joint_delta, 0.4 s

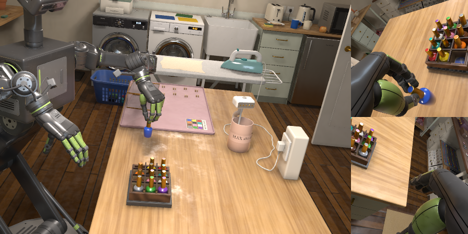R joints 136 86 -116 131 83 -73 39, 387 -313 1057, 0 0 -100, 99 15 0, 96, tips 15 -12 123, 21 106 124, 4 106 125, -13 107 122, -28 104 102. L joints 78 47 -65 127 59 -83 53, 447 112 1020, 6 -3 -100, -92 38 -7, 8, tips 15 -35 124, 24 -58 126, 6 -57 124, -10 -41 59, -22 -41 54. Torso joints 402. Base. Camera 969 -1081 1626, -30 86 -41, 92 38 11

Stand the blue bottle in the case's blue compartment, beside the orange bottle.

R501501501500502498499500t500500500 L535319449385442469553492t502486495i498510496m500505498r499498497l500499498 T499 B500500500
